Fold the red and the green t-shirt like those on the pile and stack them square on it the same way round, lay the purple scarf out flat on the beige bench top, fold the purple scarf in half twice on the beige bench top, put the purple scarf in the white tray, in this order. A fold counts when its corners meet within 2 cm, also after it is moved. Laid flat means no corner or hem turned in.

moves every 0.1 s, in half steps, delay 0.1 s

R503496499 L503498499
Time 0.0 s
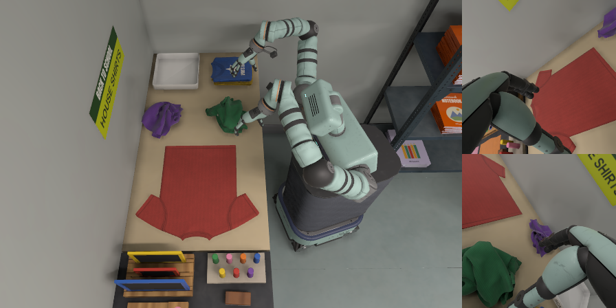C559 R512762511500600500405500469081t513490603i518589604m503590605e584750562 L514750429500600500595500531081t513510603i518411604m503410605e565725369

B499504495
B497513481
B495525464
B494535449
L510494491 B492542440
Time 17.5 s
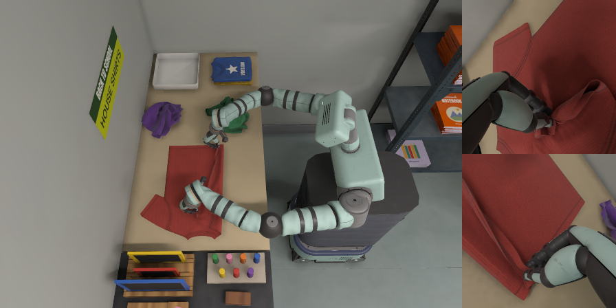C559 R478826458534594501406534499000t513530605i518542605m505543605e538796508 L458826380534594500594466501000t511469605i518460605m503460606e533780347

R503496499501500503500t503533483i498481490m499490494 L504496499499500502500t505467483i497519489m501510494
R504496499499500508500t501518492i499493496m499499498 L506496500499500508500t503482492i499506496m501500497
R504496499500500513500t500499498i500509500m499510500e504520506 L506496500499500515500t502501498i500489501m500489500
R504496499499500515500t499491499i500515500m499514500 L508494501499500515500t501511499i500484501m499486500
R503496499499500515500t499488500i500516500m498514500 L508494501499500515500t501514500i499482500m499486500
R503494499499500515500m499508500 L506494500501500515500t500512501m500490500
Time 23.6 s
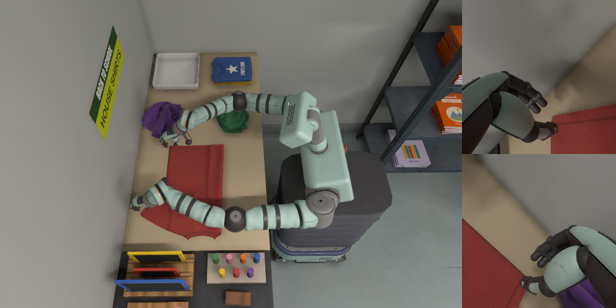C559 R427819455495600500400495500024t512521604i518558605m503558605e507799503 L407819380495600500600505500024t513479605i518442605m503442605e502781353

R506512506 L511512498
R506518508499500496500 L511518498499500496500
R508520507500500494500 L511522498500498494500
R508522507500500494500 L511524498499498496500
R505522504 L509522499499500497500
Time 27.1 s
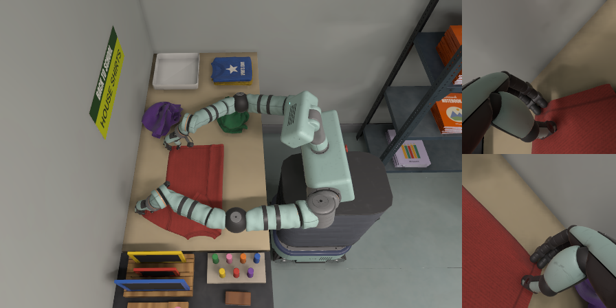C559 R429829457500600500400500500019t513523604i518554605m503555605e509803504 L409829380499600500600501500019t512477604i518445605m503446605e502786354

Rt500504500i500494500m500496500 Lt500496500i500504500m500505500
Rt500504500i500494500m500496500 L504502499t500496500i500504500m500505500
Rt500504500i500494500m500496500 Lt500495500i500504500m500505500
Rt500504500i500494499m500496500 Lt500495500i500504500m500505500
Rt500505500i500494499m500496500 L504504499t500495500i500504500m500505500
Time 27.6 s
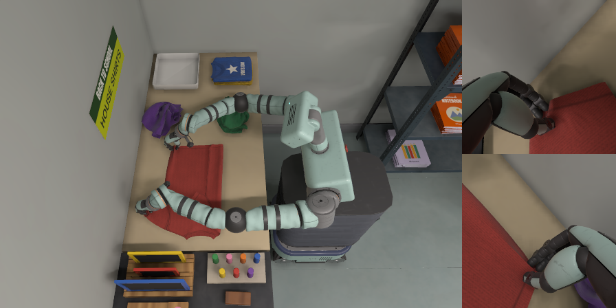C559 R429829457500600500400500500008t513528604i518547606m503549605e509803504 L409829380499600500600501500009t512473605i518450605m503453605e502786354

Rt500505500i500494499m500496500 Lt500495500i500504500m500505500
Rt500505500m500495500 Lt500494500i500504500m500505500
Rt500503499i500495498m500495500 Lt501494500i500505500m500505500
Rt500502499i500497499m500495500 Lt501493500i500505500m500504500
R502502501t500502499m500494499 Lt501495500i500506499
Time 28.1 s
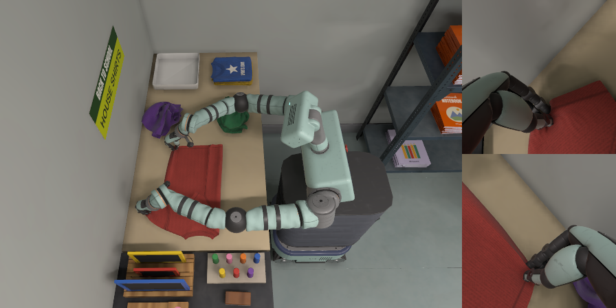C559 R429829457500600500400500500001t513529605i518542605m503544606e509803504 L409829380499600500600501500000t512468605i518455606m503459606e502786354

Rt500508498i499495498m500498499 Lt501492498i500504499m500502499
Rt502521493i498488495m501495497 L503504497t502478492i498514494m501506496
Rt503532486i496481490m501492495 Lt504466485i497521490m501510494
Rt504536482i497478487m501490493 Lt506461480i497525486m501511493
Rt505535482i498477487 Lm501510494
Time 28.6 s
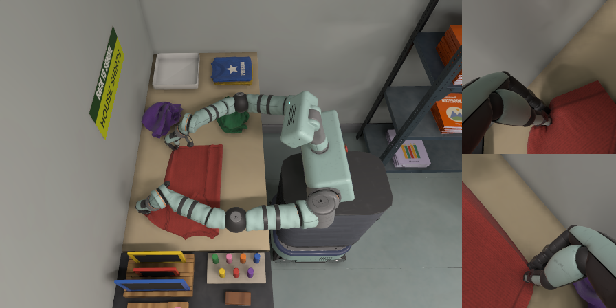C559 R429829457500600500400500500000t512529605i517541605m503542606e509803504 L409829380500600500600500500000t511465606i516456606m504463604e502786354

hold
Lt505468482i497520489
Ri496477487 L504502499
R502502501
L504504499
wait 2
R500504500
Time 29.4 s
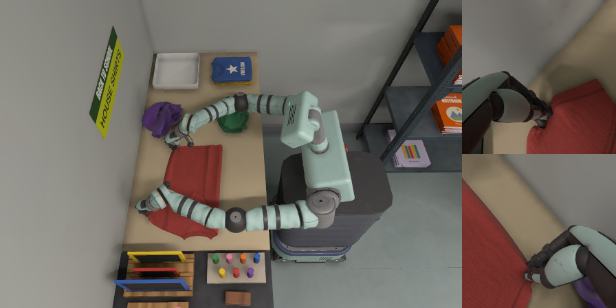C559 R429829457500600500400500500000t513530605i518541605m504540604e509803504 L409829380499600500600501500000t512459604i518461605m503464604e502786354

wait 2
R502498501 L506492500502500501500
R504492499501498503500 L509480499501500503500
R506486500500498506500 L511464498501500504500
R511480499500500506500 L517454499500500506500
R513478500500500506500 L523452500500500506500
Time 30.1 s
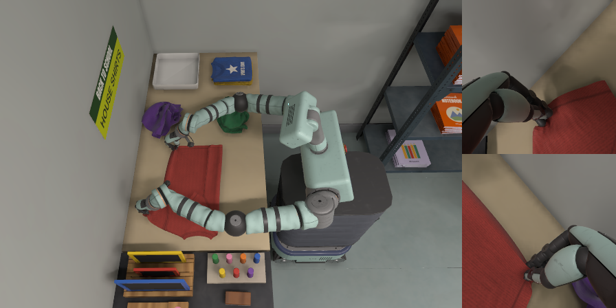C559 R429828457498600500400498499000t513531605i518541605m504540604e509804505 L409826379498600500600502501000t512458604i518460605m503464604e503784350

R511482499500500506500 L528456499501500504500
R509488499501500504500 L523468500
L517480499499500502500t501504501i500498501m500495501
R504496501 L511490499t501506501m500494501
L506496500m500495501
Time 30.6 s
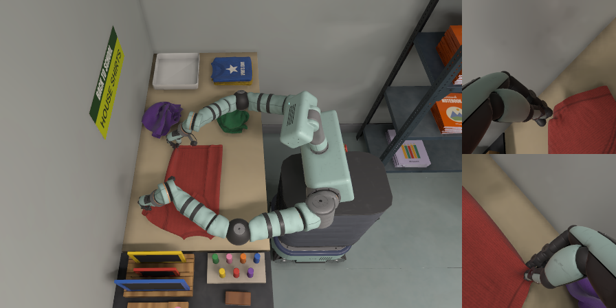C559 R431825457493600500400493499000t513531605i518541605m504540604e510803507 L414816379493600500600507501000t512458604i519458606m503462604e505780341

Lt500505500i500501500
Lt500501499i500504499m500498501
Lt500503500i500502500m499497502
Lt499502500
L502498501t499502500
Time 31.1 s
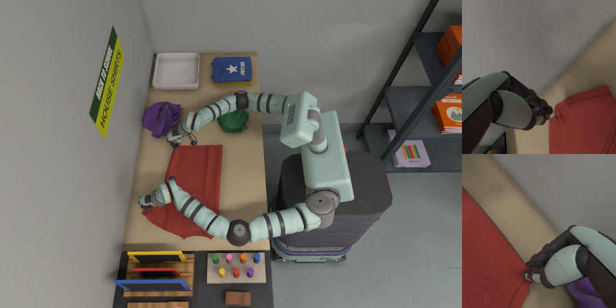C559 R431824457494600500400494499000t513531605i518541605m504540604e510803507 L414816379493600500600507501000t512461603i519458606m503462604e505780341

L500498500t499502500
hold
Lt499502500
Li501500500
Lt499501499
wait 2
L499502502501500498500t498502500i500498501m498495502
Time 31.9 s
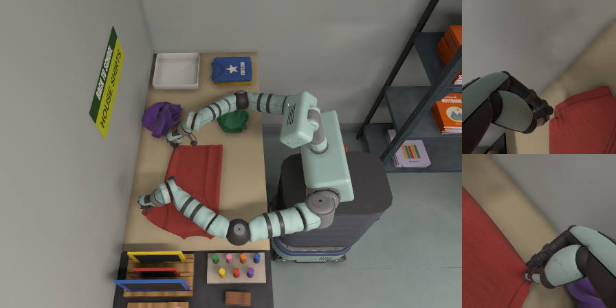C559 R431824457494600500400494499000t513531605i518541605m504540604e510803507 L414816379493600500600507501000t512461602i520458605m503462604e505780341

L497506503501500496500t498510501i501492502m498488503
L495510502501500496500t498521502i501481503m498478504
L493514502499500496500t498525501i502479501m498477502
L492516504500500494500t500518501i500483501m500485500
L495516502500500494500i499488499m501492498
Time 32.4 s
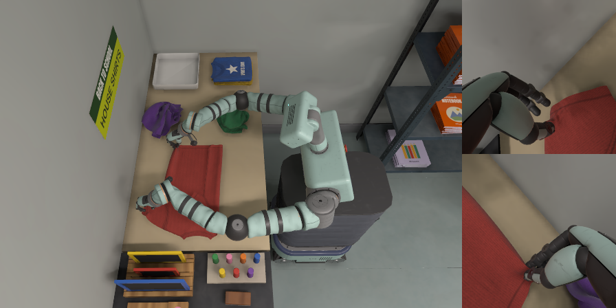C559 R431824457494600500400494499000t513531605i518541605m504540604e510803507 L411820380498600501600502500032t510483603i522438608m501439607e503782348

L499516502t501503500i498497498m502498498
R503496499 L502516501t501500500i498501498m502499499
L502518501500500500500
L502518501t501499501i499501500
L504516499i499500500
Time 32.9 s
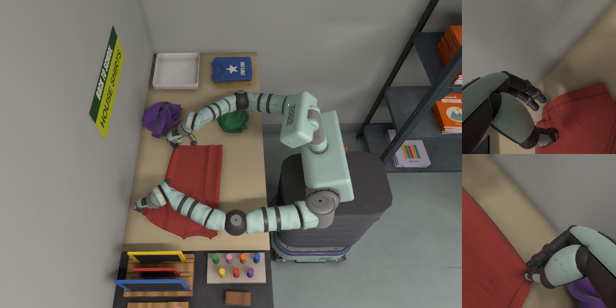C559 R431824457494600500400494499000t513531605i518541605m504540604e510803507 L410826381500600501600500500037t511486604i519436606m503436605e503784351

L506512500
L504508499t501499500i499501499
L505504498t501499500
hold
L506498500
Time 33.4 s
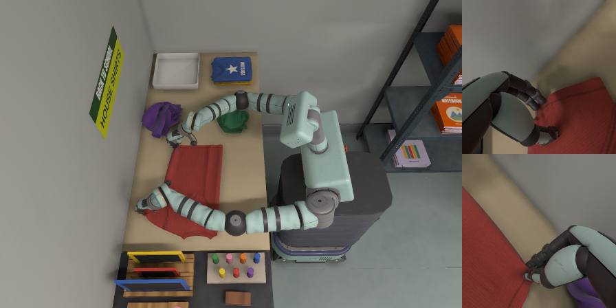C559 R431824457494600500400494499000t513531605i518541605m504540604e510803507 L410828381500600501600500500035t512484604i518437605m503436605e503786351

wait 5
L507496498
hold
hold
L506496500
hold
L506498500
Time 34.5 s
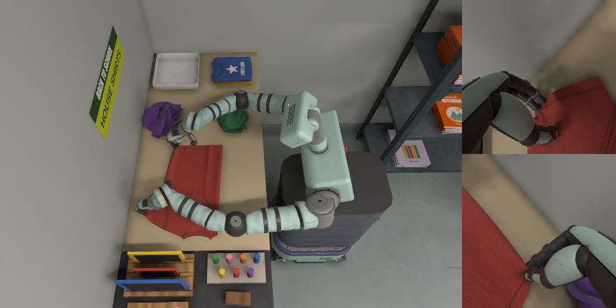C559 R431824457494600500400494499000t513531605i518541605m504540604e510803507 L411828381500600501600500500035t512484604i518437605m503436605e503786351

L504502499
L504504499
L506504500
L504506499m501500500
hold
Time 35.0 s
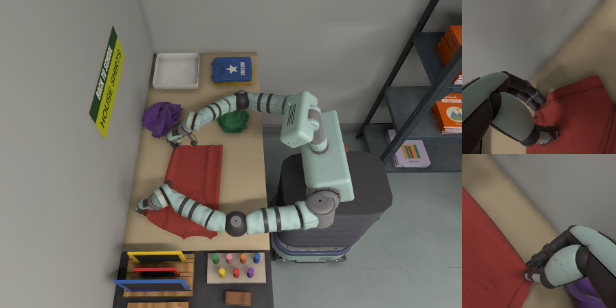C559 R432824457493600500400493499000t513531605i518541605m504540604e510803507 L410829381500600501600500500035t512484604i518437605m503437605e503786351

hold
hold
Lt501500501
hold
hold
Li500499501m500500501
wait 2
Lm499500500
Lt501494500i500506500m500506500
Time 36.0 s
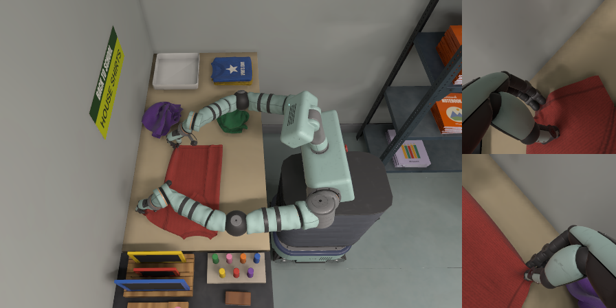C559 R432824457494600500400494499000t513531605i518541605m504540604e510803507 L410829381500600501600500500034t512484605i518437606m504437605e503786351

L505504498
Lt500493500i500507500
Lt500493500i500507500m500505500
Li500507500m500505500
Lt500494500i500507500m500505500
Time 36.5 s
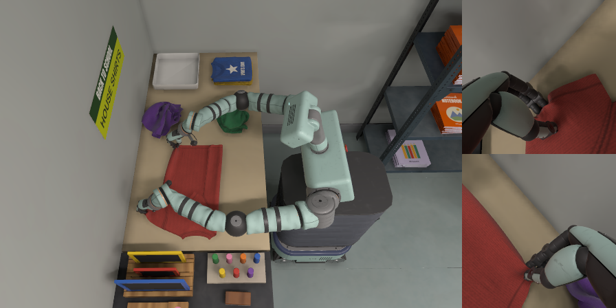C559 R432824457494600500400494499000t513531605i518541605m504540604e510803507 L411829381500600501600500500019t513477605i518446606m504445605e503786351

Lt500493499i500507499m500505500
Lt500493499i500507499m500505500
Lt500493499i500506500m500505500
L504504499i500505500m500505500
Lt500495500i500505500m500505500
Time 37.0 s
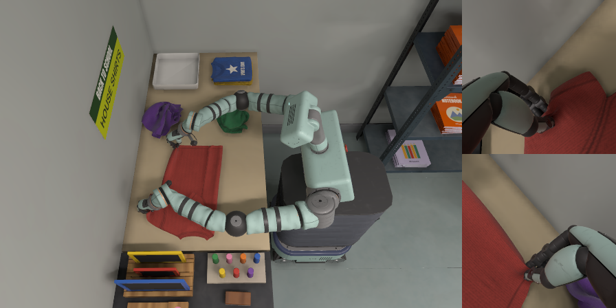C559 R432824457494600500400494499000t513531605i518541605m504540604e510803507 L411829381500600501600500500005t513471605i518454606m504452605e503786351

Lt500495500i500506499m500505500
Lt500494500i500506499m500505500
Lt500497499i500506498m500506500
Li499503499m500506499
Lt500491498i499505499m500502499
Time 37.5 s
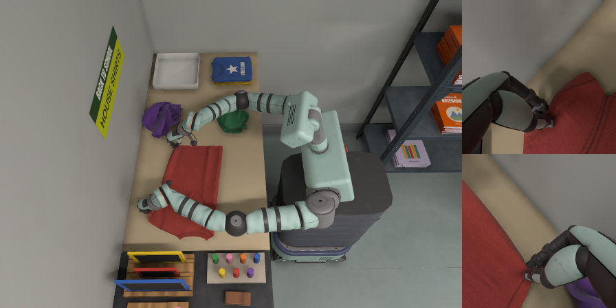C559 R432824457494600500400494499000t513531605i518541605m504540604e510803507 L410829381500600501600500500001t513471606i519457606m504458606e503786351

Lt501483495i498509497m500503498
Lt502476491i498514494m500505496
Lt502474490i498515493m500507496
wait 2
Lt503475490
hold
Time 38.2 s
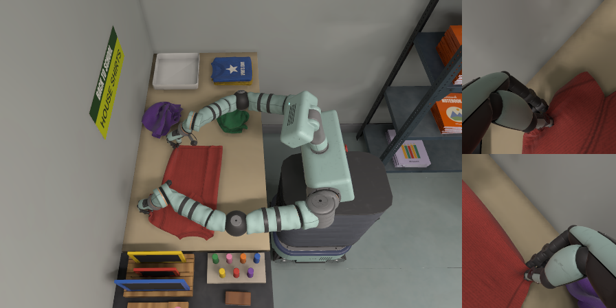C559 R432824457494600500400494499000t513531605i518541605m504540604e510803507 L411829381500600501600500500000t512469606i518457606m502457605e503786351

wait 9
R503496499 L507490498499500502500
R504494499499500502500 L511474498499500504500
R507490498 L520456498500500506500
R511486499499500504500 L528444499499500508500
R515484499500500506500 L537442498499500510500
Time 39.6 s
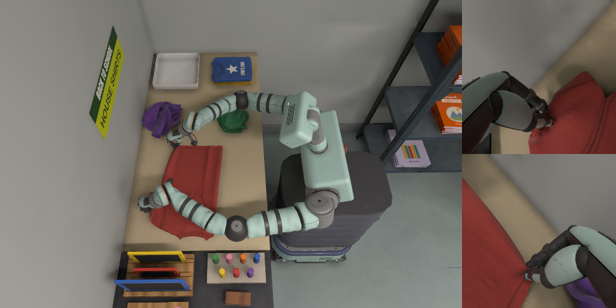C559 R432823457492600500400492499000t513531605i518541605m504540604e510803508 L413823381496600500600504500000t512469606i518457606m502457605e504784346

R517486499500500506500 L541448497499500510500
R518488498500500506500 L546458496501500509500
R520490498501500509500 L547466497501500509500
R522490499501500509500 L554472495501500509500
R526490498499500508500 L560476497501500509500
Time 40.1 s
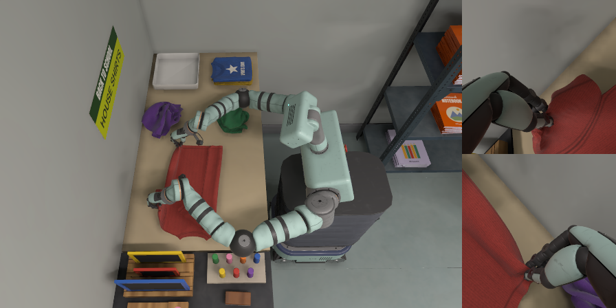C559 R437820457484599500401484499000t513531605i518541605m504540604e512804512 L426810380485599500599515501000t512468606i518457606m502457605e510779328

R527490496499500508500 L563482496499500508500e522488459
R526492498499500508500 L563488496499500508500
R525498500499500508500 L562498498501500509500
R525502500501500509500 L560506497501500509500
R526504498501500511500 L556518496499500508500
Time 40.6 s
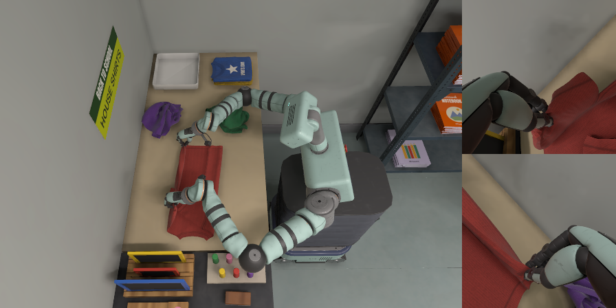C559 R443819457477597500403477499000t513531605i518541605m504540604e515806516 L440808379476597500597524501000t512468605i518457606m502457605e516777318

R524506498501500511500 L554526495499500508500
R522508499499500508500 L552534497499500508500
R522510499499500508500 L546538496501500509500
R520514498499500508500 L537542498499500508500
R515516499500500506500 L530546500500500506500
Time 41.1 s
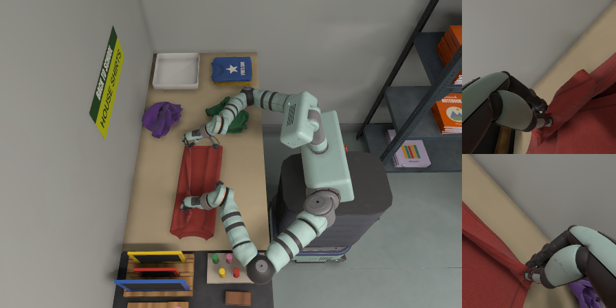C559 R449823456467594499406467499000t513531605i518541605m504540604e519811520 L454819378467594499594533501000t512468605i518457606m502457606e523782310

R510516501 L521540501
R506512500 L513526500
R504506499 L506512500
hold
R502498501
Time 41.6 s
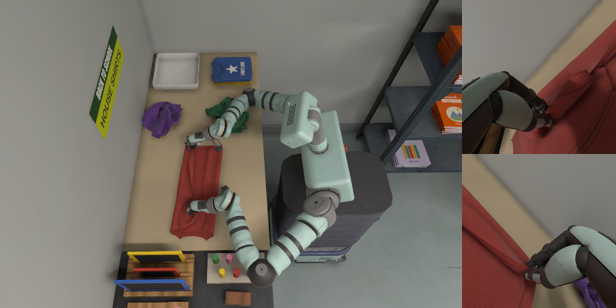C559 R450826456466594500406466499000t513531605i518541605m504540604e521813520 L457826378466594500594534501000t512468605i518457606m502457606e524786309

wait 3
L500498500
R500498500 L497498501
hold
R502498501499500502500
hold
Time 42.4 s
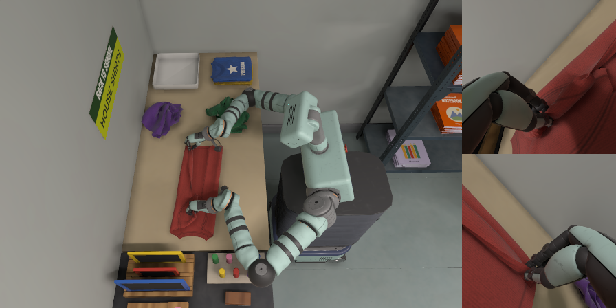C559 R450826456466594499406466499000t513531605i518541605m504540604e521813520 L457826378466594500594534501000t512468605i518457606m502457606e523786309

hold
R500496500501500490500 L500496500499500489500
R498496499501500479500t503526488i497484492m500497498 L498494499500500481500t503483493i499509496m501502498e490480511
R499496497500500477500t501505497i499502499m500510501 L497494501500500477500t501500498i500495500m501491500
R499494497500500477500t500488499i500518500m500517501 L497494501500500477500t501514499i499484501m501482500
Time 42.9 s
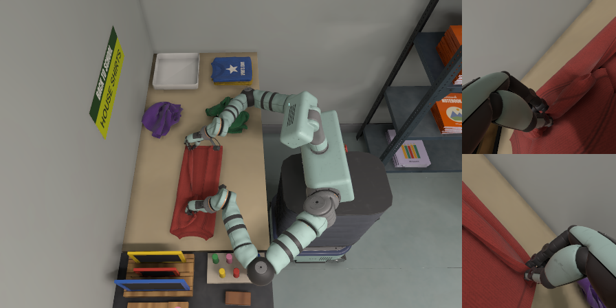C559 R449826456475597500403475499000t513531605i519542605m504541604e519812519 L456826378475597500597525501000t512468605i519457606m502456605e523784310

R499496497500500477500t500483500i500521500m500521501 L499494502501502477500t501518499i500479500
R499496497501500477500t500480500i499522499m500518501 L500494500501502477500t501518500i499482499m501486500
R499494497501500477500t500490500i499511499m500510500 L500494500500500477500t500509500i500491499
R499494497500500477500i499503500m500503500 L497494501500500477500t500503500
R498496499500500477500 L497496501500500477500m500499500
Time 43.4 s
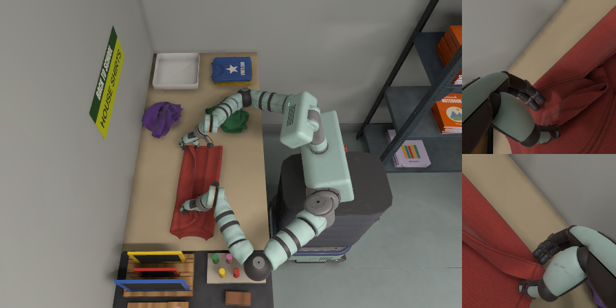C559 R449826455497600500400497499038t513514604i517565605m504564605e514807515 L456825378498600500600502500037t513485604i518436605m504437605e520780313

R498496499501500477500 L500496500499500478500i500501500
L500494500500500487500
R503496499499500496500
Rt500501500
hold
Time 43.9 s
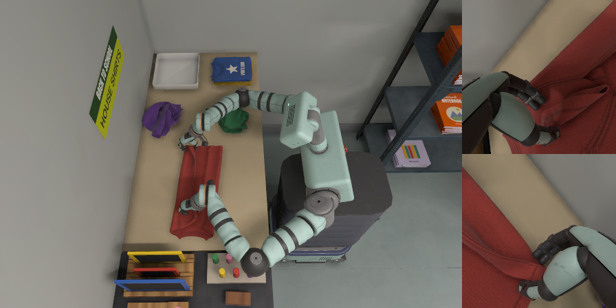C559 R449826455511599500401511499037t513514604i517564605m504563605e512803511 L456825378510599500599490500036t513486604i518437605m504436605e518778316

hold
R510498497 L513500498
R517500493499502502500 L526500498500498500500
R525500494 L537498498
R533498496 L544498496
R539498498 L547498497
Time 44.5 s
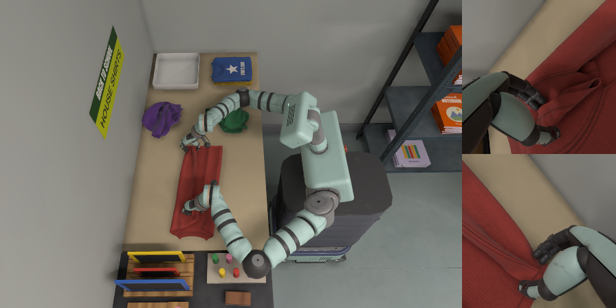C559 R452826454510599500401510500036t513515604i517564605m504563605e512804512 L461825378510599500599490501036t513485604i518437605m504436605e520778313

R540498499 L549498498
R540496499 L547498497
R540496499 L543498498
R536496500 L539496498
R531492502 L536492500
